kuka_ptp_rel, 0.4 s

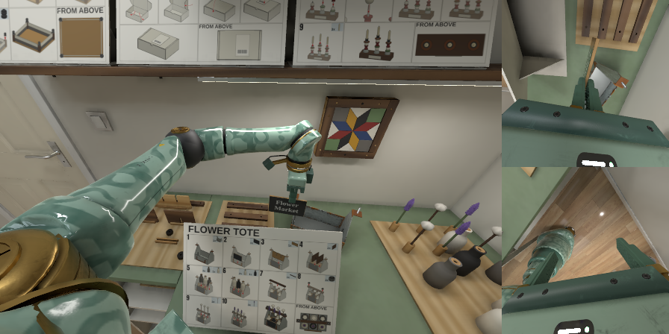R joints 0 121 -20 124 -91 63 -172, 312 -440 1065, 0 0 -100, 0 -100 0, 110. L joints 91 32 -88 83 -128 109 -52, 534 181 1059, 1 -1 -100, 92 39 0, 4. Torso joints 404. Base. Head 35 34. Camera 117 51 1460, 68 48 -56, 57 -82 0

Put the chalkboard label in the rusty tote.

R: PTP_REL {A1 0.45, A2 0.16, A3 -0.38, A4 0.37, A5 -0.03, A6 -0.13, A7 0.19}
L: PTP_REL {A1 0.01, A2 0.30, A3 0.06, A4 0.52, A5 -0.03, A6 0.02, A7 0.21}
L: GRIP(0.0)
SET_base({forward 29.9, left -0.4, turn_left -10.62})
